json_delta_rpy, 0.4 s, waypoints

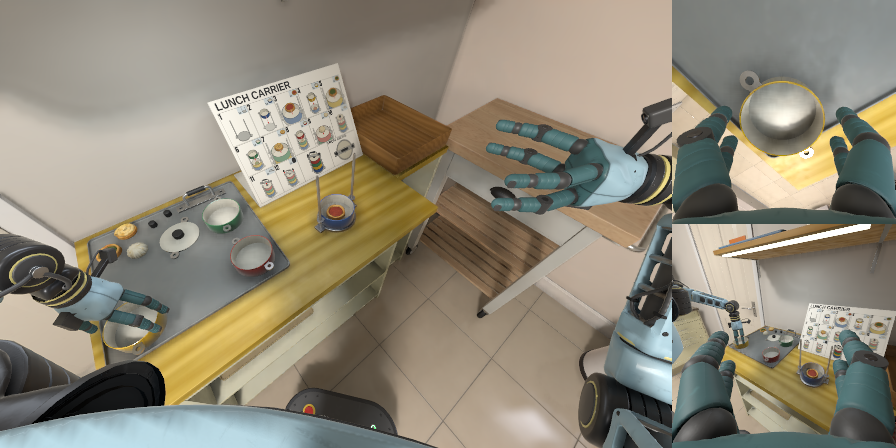R 440 -154 354, 12 99 -7, 99 -13 -3, 112, tips 19 -66 131, 19 66 131, -19 66 131, -19 -66 131. L 203 457 57, 0 0 -100, 21 -98 0, 108, tips 19 62 131, 19 -62 131, -19 -62 131, -19 62 131. Base. Camera 126 16 566, 61 12 -78, 20 -98 0

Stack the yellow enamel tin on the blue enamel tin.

{"right": {"position": {"x": 0.2, "y": 0.3, "z": -0.1}, "rotation": {"roll": 0.0, "pitch": -0.1, "yaw": 0.0}}, "left": {"position": {"x": 0.1, "y": 1.2, "z": -24.3}, "rotation": {"roll": 0.0, "pitch": 0.1, "yaw": -0.5}, "thumb": {"thumb_x": 0.0, "thumb_y": 0.0, "thumb_z": 0.2}, "index": {"index_x": 0.0, "index_y": -0.4, "index_z": 0.2}, "middle": {"middle_x": 0.0, "middle_y": -0.4, "middle_z": 0.4}, "ring": {"ring_x": 0.0, "ring_y": 0.4, "ring_z": 0.2}}, "base": {"forward": 0.0, "left": 0.2, "turn_left": 0.0}}
